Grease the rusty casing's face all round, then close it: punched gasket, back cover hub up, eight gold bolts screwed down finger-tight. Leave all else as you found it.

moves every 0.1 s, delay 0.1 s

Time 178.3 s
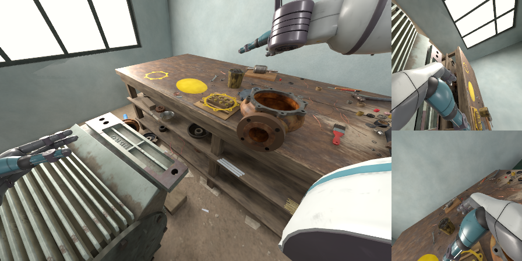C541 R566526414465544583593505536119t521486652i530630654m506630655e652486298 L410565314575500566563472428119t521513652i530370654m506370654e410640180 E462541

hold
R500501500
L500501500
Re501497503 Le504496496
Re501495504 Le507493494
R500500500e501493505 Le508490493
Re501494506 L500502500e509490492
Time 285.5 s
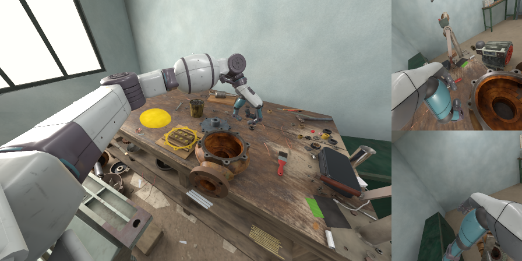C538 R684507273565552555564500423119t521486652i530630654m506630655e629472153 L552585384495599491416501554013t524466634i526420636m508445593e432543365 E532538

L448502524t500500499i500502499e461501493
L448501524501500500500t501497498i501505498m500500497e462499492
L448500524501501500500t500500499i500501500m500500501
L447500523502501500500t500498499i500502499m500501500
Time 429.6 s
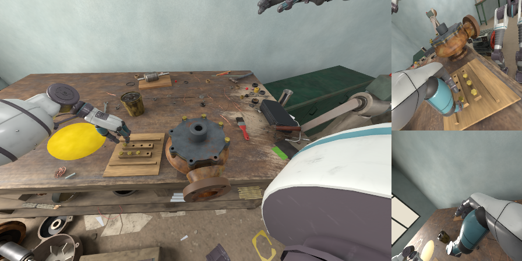C548 R572512419412538471469502595084t521506653i530610655m506610655e621453306 L412621347505600500400505496013t521465653i523419655m508446593e365559242 E462548

hold
hold
hold
L501506500
L502512500
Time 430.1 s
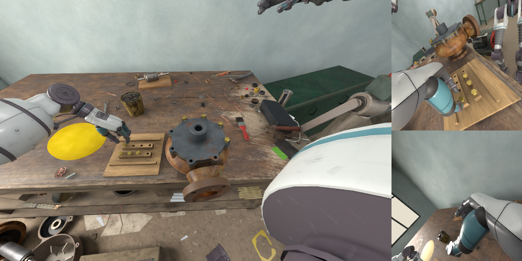C548 R572512419412538471469502595084t521506653i530610655m506610655e621453306 L412621347505600500400505496013t521465653i523419655m508446593e365559243 E462548

L502516500
L500513500
L500508500
hold
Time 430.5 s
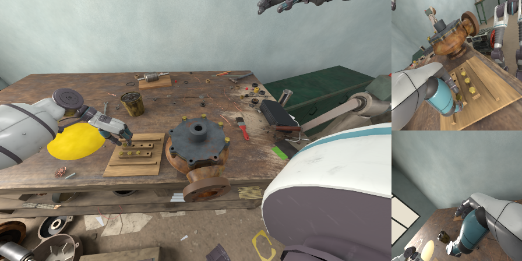C548 R572512419412538471469502595084t521506653i530610655m506610655e621453306 L413626347505600500400505495012t521465653i523419655m508446593e366562243 E462548

hold
Lt500497500i501505500
Lt500495500i501506500
Li501507500
Lt500496500i501508499
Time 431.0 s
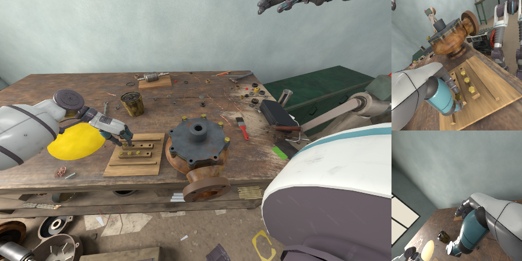C548 R572512419412538471469502595084t521506653i530610655m506610655e621453306 L413626347505600500400505495008t521462653i524422656m508446593e366562243 E462548

Lt500496500i501508499
Lt500501500i501505500
Lt501496498i501506498m500500499
Lt501490497i501510496m501500496
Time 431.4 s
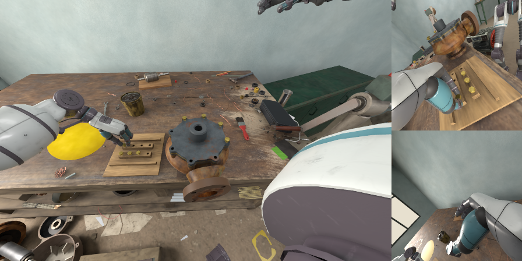C548 R572512419412538471469502595084t521506653i530610655m506610655e621453306 L413626347505600500400505495005t521461654i524426656m508446593e366562243 E462548

Lt502486496i502512495
Lm500500496
L500499500m500500496
L500495500m500500496
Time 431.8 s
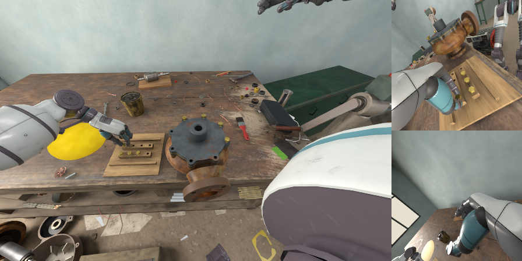C548 R572512419412538471469502595084t521506653i530610655m506610655e621453306 L413626347505600500400505495003t521460653i524428655m509446589e366562243 E462548

L500487500m500500496
L500478500
L500472500m500500496e497485501
L500472500e497483501
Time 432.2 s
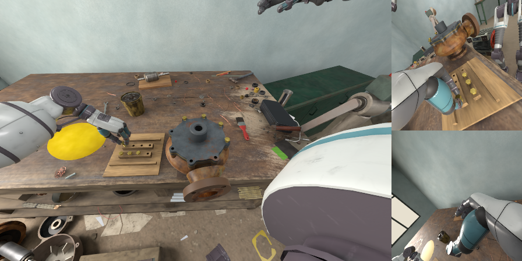C548 R572512419412538471469502595084t521506653i530610655m506610655e621453306 L413620347505600500400505495003t521460653i525428655m509446584e365559242 E462548

L500467500m500500496e497482501
L501458499e497480501
L505449498m500499498e497477502
L512448495e497475500
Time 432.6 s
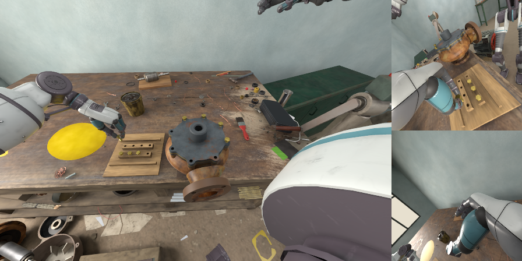C548 R572512419412538471469502595084t521506653i530610655m506610655e621453306 L413605347505600500400505496003t521460653i525428655m509446580e363550242 E462548

L524454491e497477499
L535462487
L544475484
L548484483
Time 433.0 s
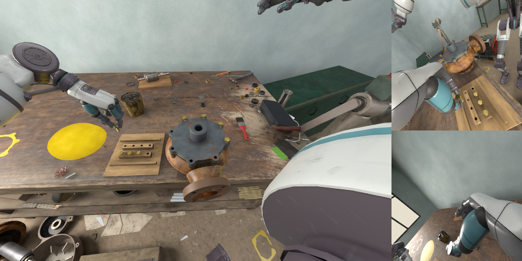C548 R572512419412538471469502595084t521506653i530610655m506610655e621453306 L424587343505600500400505496003t521460653i525428655m509445579e362543242 E462548

L551490481e501494503
L552493481e501493503
L552494480e503494506
L552495480e505497509
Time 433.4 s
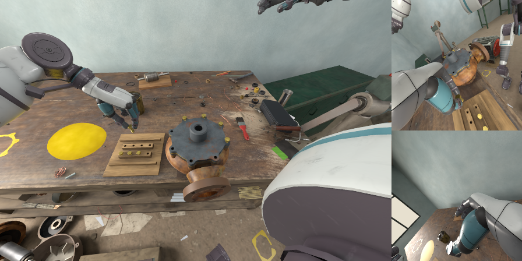C548 R572511419412538471469502595084t521506653i530610655m506610655e621453306 L445583335504600500400504496003t521460653i525428655m509445579e363540243 E462548

L552494480e506496511
L552494481e507495513
L552495481e508493514
L552494481e510492517
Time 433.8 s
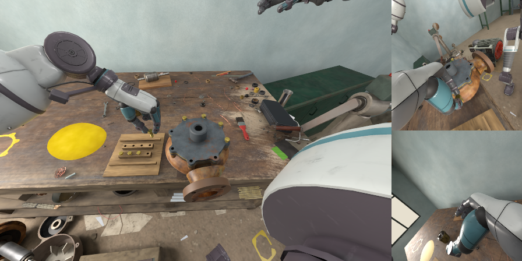C548 R572512419412538471469502595084t521506653i530610655m506610655e621453306 L466580328504600500400504496003t521460653i525428655m509445579e366537248 E462548

L552494481e512492519
L553495481e513493521
L553494481501500499500e515490522
L552495480e518488524
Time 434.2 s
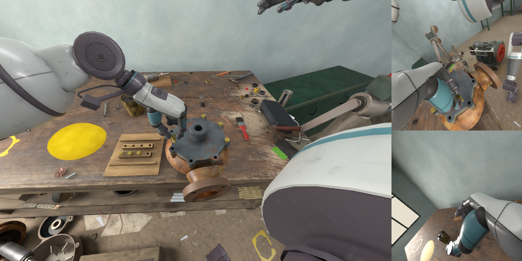C548 R572512419412538471469502595084t521506653i530610655m506610655e621453306 L487578320504600499400504496003t521460653i525428655m509445579e372533257 E462548

L550494481e519487524
L548496482t503487497i501511497m500499499e520487524
L542499485
L533502488
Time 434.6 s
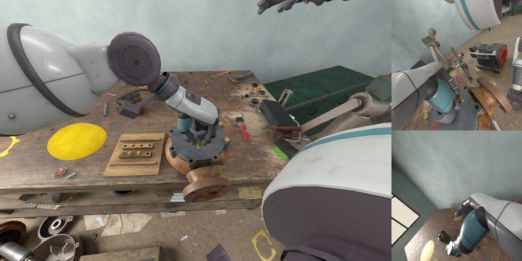C548 R572512419412538471469502595084t521506653i530610655m506610655e621453306 L507576313504600500400504496003t521459653i524427655m509444579e380527267 E462548

L522508492
L511514496
L504514498
hold
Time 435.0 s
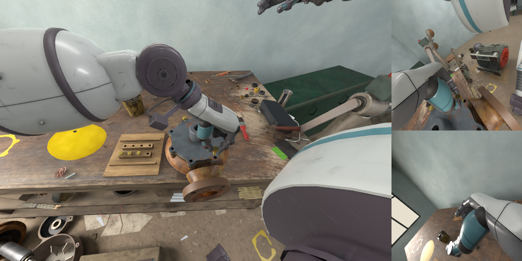C548 R572512419412538471469502595084t521506653i530610655m506610655e621453306 L515580310505600499400504496003t522459653i524427655m509444578e383529271 E462548

L500501500
hold
hold
L501503500501500500500e500497500
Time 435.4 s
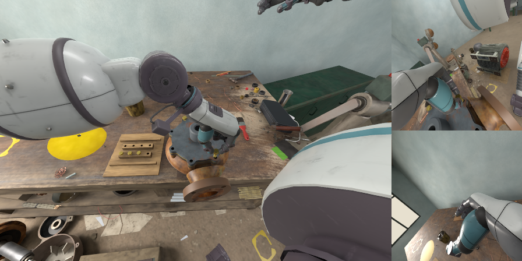C548 R572512419412538471469502595084t521506653i530610655m506610655e621453306 L516581310505600500400505496003t522459653i524427655m509444578e383530271 E462548

L502507500502500500500
L501508500
L501507500
L500505500
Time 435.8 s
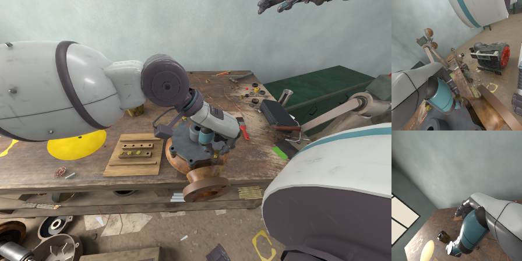C548 R572511419412538471469502595084t521506653i530610655m506610655e621453306 L516583310505600501400505496003t522459653i524427655m509444578e383529271 E462548

hold
hold
hold
L500503500
L500507500
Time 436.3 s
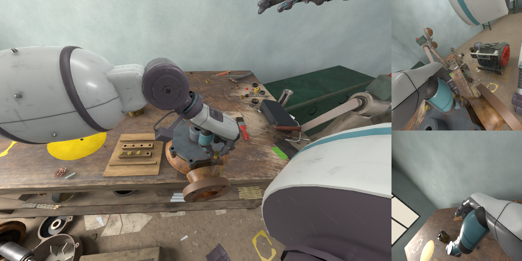C548 R572511419412538471469502595084t521506653i530610655m506610655e621453306 L516584310505600502400505496003t522459653i524427655m509444578e383530271 E462548

L500509500
L500508500
hold
hold
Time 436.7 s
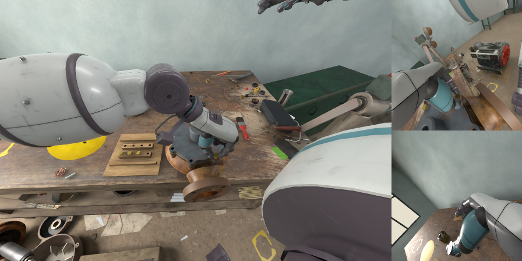C548 R572511419412538471469502595084t521506653i530610655m506610655e621453306 L516588310505600501400505496003t522459653i524427655m509444578e383532271 E462548

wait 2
L500500499
Lt501494498i501506498
Lt501500500i500501500
Lt500501500i500499500
hold
Lt500501500i500499500
Li500499500
Lt500505500i499495500m500500501
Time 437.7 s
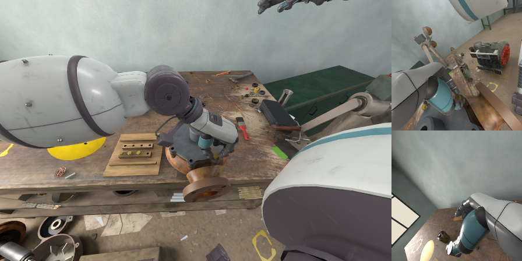C548 R572511419412538471469502595084t521506653i530610655m506610655e621453306 L516588310505600502400505496007t521461653i524425655m509444578e383532271 E462548

Lt500506500i499493499m500500502
Lt500504500i499495499m500501505
Li500498500m500501507
L500498500t501501500m500504508
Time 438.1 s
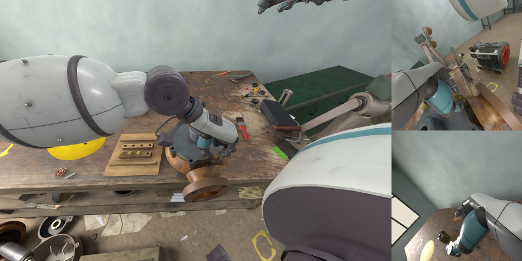C548 R572511419412538471469502595084t521506653i530610655m506610655e621453306 L516588310505600502400505496014t521466653i523419655m509445583e383532271 E462548

L500496500t501500500m500501508
L500490500m500500507
L500484500t500499500e500489499
L500478500e501484499
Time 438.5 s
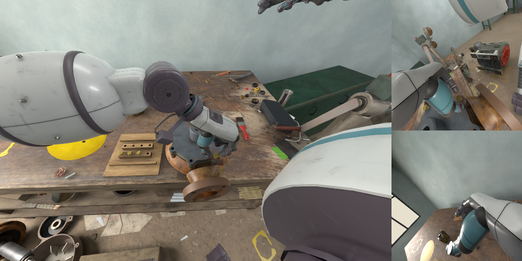C548 R572512419412538471469502595084t521506653i530610655m506610655e621453306 L516584309505600502400505496013t522466653i523419655m509446592e383530271 E462548

L500475500
L491474503
L477472508
L462478513
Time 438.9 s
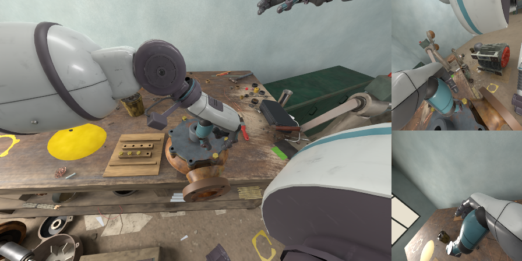C548 R572512419412538471469502595084t521506653i530610655m506610655e621454306 L512574311505600502400505496012t522465653i523419655m509446593e380526268 E462548

L452490516e476507473
L447501517e478512473
L446505518499500501500e479512473
L447505518e482512475
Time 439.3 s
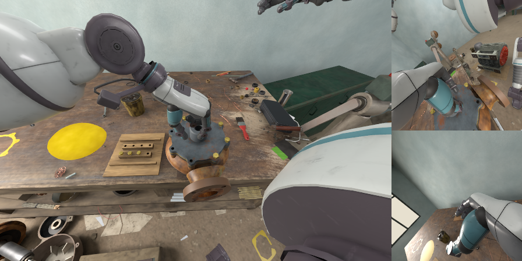C548 R572512419412538471469502595084t521506653i530610655m506610655e621453306 L492572317506600502400506496012t522465653i523419655m509446593e372530257 E462548

L448506518499500501500e484512477
L447506517e485512477
L447506517499500501500e487510479
L446505518e489507481
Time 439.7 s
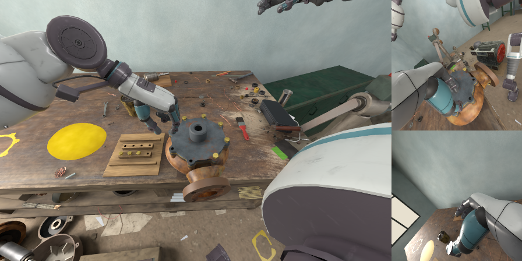C548 R572512419412538471469502595084t521506653i530610655m506610655e621453306 L470574324506600501400506496012t522465653i523419655m509446593e365535247 E462548

L447506518499500501500e491507484
L447506518e493506487
L448509518499500501500e495507490
L453516516e496509492
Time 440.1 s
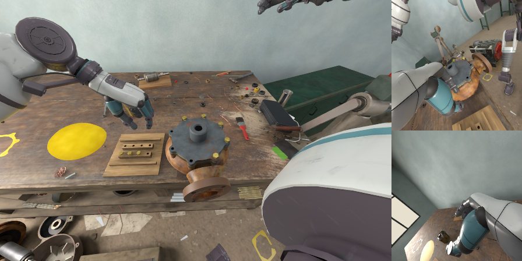C548 R572512419412538471469502595084t521506653i530610655m506610655e621453306 L449576331506600501400506496012t522465653i523419655m509446593e362538241 E462548

L460523514e497511493
L469530510e499514497
L479533508e500515498
L487537505e500517497
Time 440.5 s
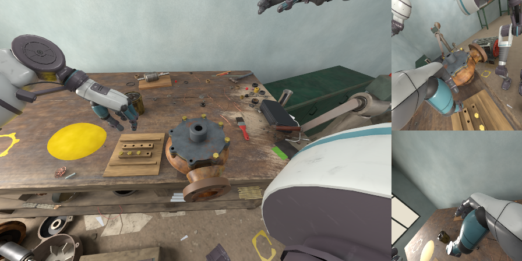C548 R572512419412538471469502595084t521506653i530610655m506610655e621453306 L435587335506600500400506496012t522465653i523419655m509446593e361544239 E462548

L494539502e501517498
L497539501e501518498
L499540500500500500500e502519499
L500539500e502519499
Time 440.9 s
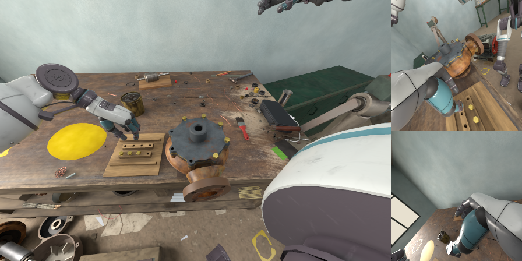C548 R572512419412538471469502595084t521506653i530610655m506610655e621453306 L433603336505600500400505496012t522465653i523419655m509446593e361552238 E462548

L501539500e503519500
L501536500e503518500
L500530500e502514499
L500520500
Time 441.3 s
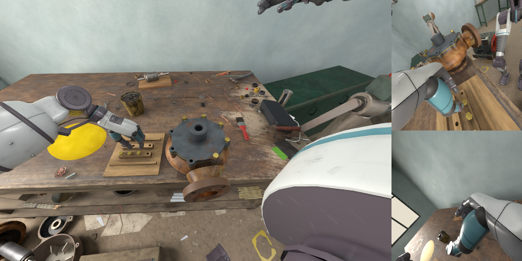C548 R572512419412538471469502595084t521506653i530610655m506610655e621453306 L433618336505600500400505496012t522465653i523419655m509446593e363559238 E462548

L500510499
hold
hold
hold
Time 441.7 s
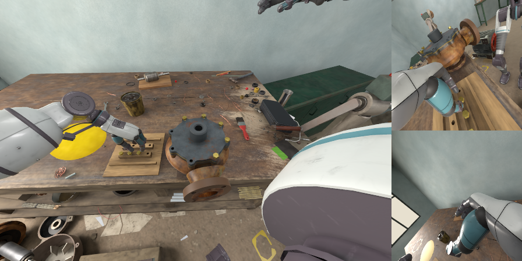C548 R572511419412538471469502595084t521506653i530610655m506610655e621453306 L433620336505600500400505496012t522465653i523419655m509446593e363560237 E462548

L499506500
L498513500
L499516500
L500514500
L500508500
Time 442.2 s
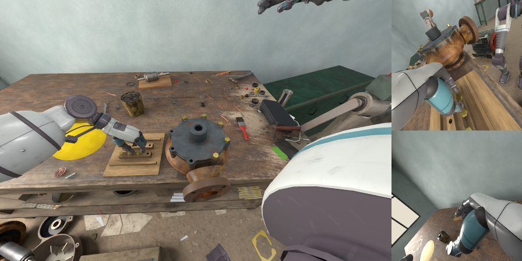C548 R572512419412538471469502595084t521506653i530610655m506610655e621453306 L433625335505600500400505496012t522464653i523419655m509446593e363563237 E462548

hold
hold
hold
Lt500501501i500503500
Lt500497501i501506500
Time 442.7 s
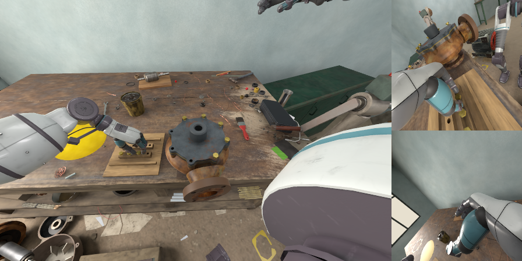C548 R572512419412538471469502595084t521506653i530610655m506610655e621453306 L433626336505600500400505496010t522463653i523419655m509446593e363563237 E462548

Li501506500
Lt500496500i501506500
Lt500494500i501506500
Li500504500
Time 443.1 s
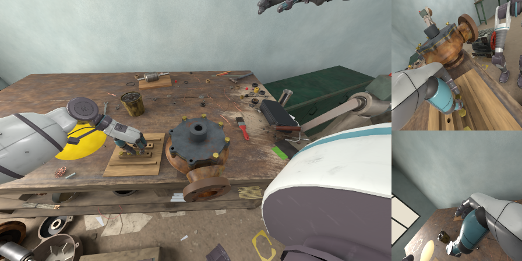C548 R572511419412538471469502595084t521506653i530610655m506610655e621453306 L433626336504600500400504496005t522461654i524426656m509446593e363563237 E462548

Lt500495499i500504499
Lt500491497i501509497m500500497
Lt501486495i502513495m500501496
hold
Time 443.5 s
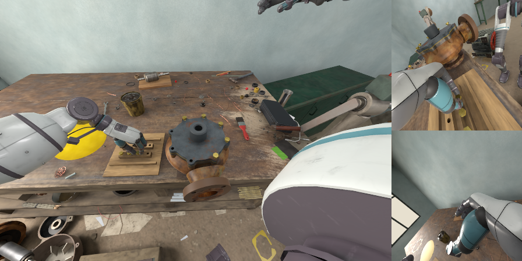C548 R572511419412538471469502595084t521506653i530610655m506610655e621453306 L433626336504600500400504496003t521460654i524428655m509446590e363563237 E462548

L500502500t501484496i502514496m500500496
L500499500m500500496
L500493500m500500496
L500484500m500500496e498490501
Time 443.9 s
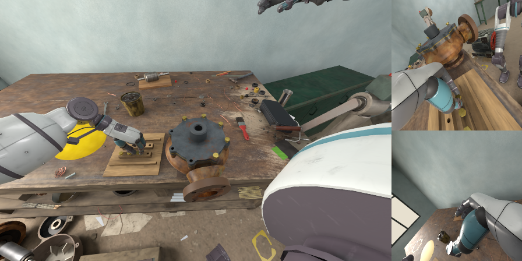C548 R572511419412538471469502595084t521506653i530610655m506610655e621453306 L433625335505600500400505496002t520459654i524427656m509446586e363563237 E462548

L501475500e497485501
L502473500t503486496m500500496e498485502
L506474500
L517472501m500499497
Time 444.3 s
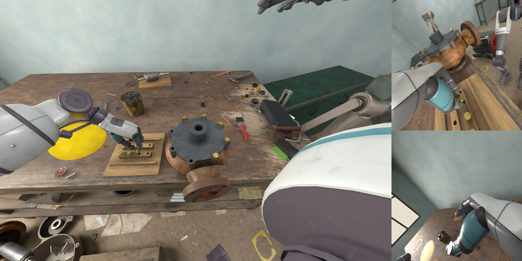C548 R572511419412538471469502595084t521506653i530610655m506610655e621453306 L434615336505600500400505496002t521459654i524427656m509446581e362557237 E462548

L529469502
L536465503e506482518
L538464503m500499499e507480519
L539465502e508480520
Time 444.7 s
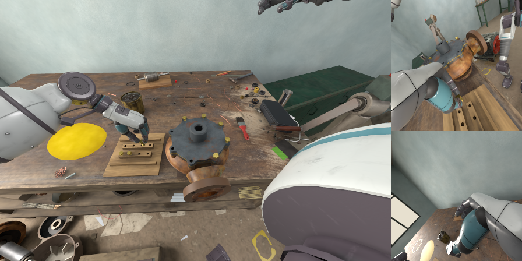C548 R572512419412538471469502595084t521506653i530610655m506610655e621453306 L447601337505600500400505496002t521459654i524427656m509445579e364551244 E462548

L538465502e509482520
L538465502e510483520
L538466502e511481520
L537468502
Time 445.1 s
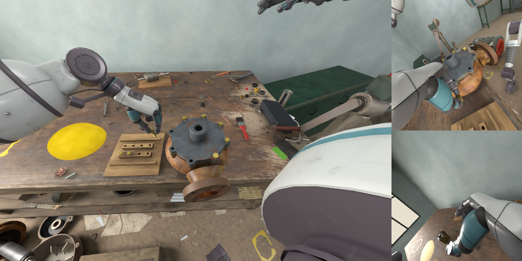C548 R572512419412538471469502595084t521506653i530610655m506610655e621453306 L462587338505600500400505496003t521459654i524427656m509444579e368543252 E462548

L534471502
L529479502
L524488501
L514502501
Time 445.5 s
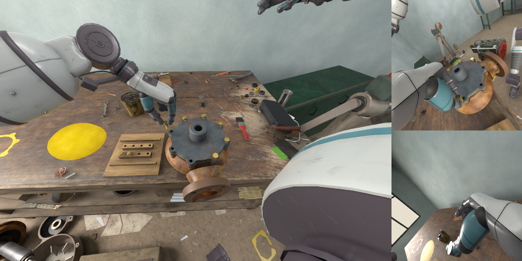C548 R572512419412538471469502595084t521506653i530610655m506610655e621453306 L475578338505600500400505496003t521459654i524427656m509444579e373538259 E462548

L505511500e501503501
L500511500
L499504500
hold
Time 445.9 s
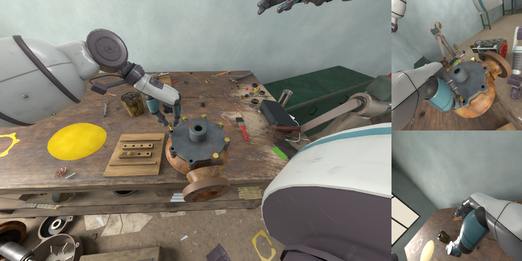C548 R572512419412538471469502595084t521506653i530610655m506610655e621454306 L476582339505600500400505496003t521459654i524427656m509444579e374539260 E462548

hold
hold
L500503499500500502500
L499506498501500503500
L500507498
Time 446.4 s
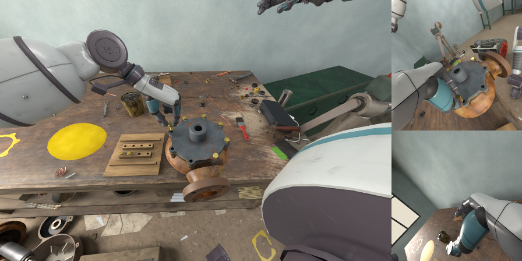C548 R572512419412538471469502595084t521506653i530610655m506610655e621454306 L476582338504600500400504496003t521459654i524427656m509444579e374539260 E462548

L500507499
L500505500
hold
hold
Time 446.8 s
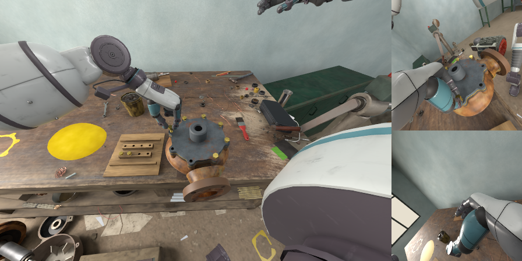C548 R572512419412538471469502595084t521506653i530610655m506610655e621454306 L476585338503600501400503496003t521459654i524427656m509444579e373540260 E462548

hold
L500504500
L500508500t504486496i502515495
L500509500
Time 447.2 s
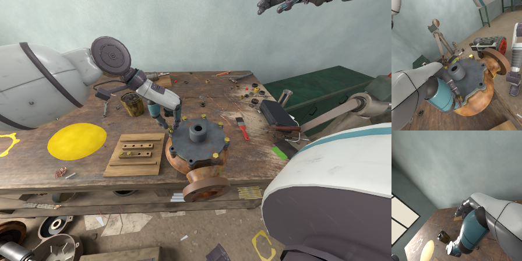C548 R572512419412538471469502595084t521506653i530610655m506610655e621454306 L476586338503600500400503496003t521459654i524427656m509444579e373541260 E462548

L500507500
L500504500
hold
hold
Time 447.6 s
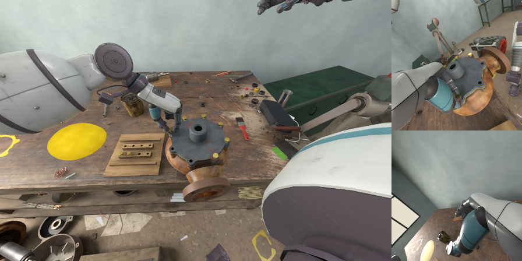C548 R572512419412538471469502595084t521506653i530610655m506610655e621454306 L476588338503600500400503496003t522458654i524427656m509444579e373542260 E462548

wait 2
Lt502490497i502512496
Lt501497499i501504499
Lt500501500i500499500
hold
Lt500501500
Lt500501500i500500499
Lt500503500i499498499
Lt500506500i499493499m500501503
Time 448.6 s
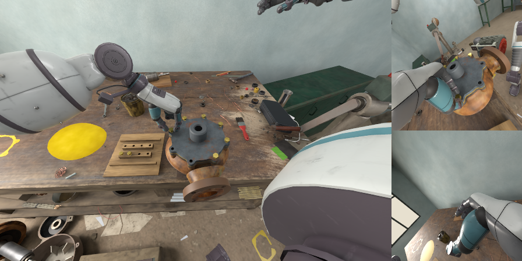C548 R572512419412538471469502595084t521506653i530610655m506610655e621454306 L476588338503600501400503496006t522461654i524424655m509444579e373542260 E462548

Li499492499m500503505
Lt500503500i500496500m500501509
Lm500500505
Lt500499500i500502500m500500503
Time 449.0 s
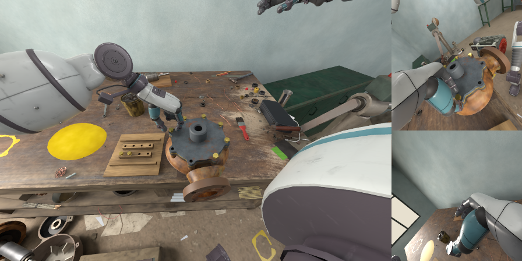C548 R572512419412538471469502595084t521506653i530610655m506610655e621454306 L476588338503600501400503496014t522466654i523417655m509446587e373542260 E462548

Lm500500503
L500498500
L500494500m500500503
L500487500m500500503
L499482500e500488501
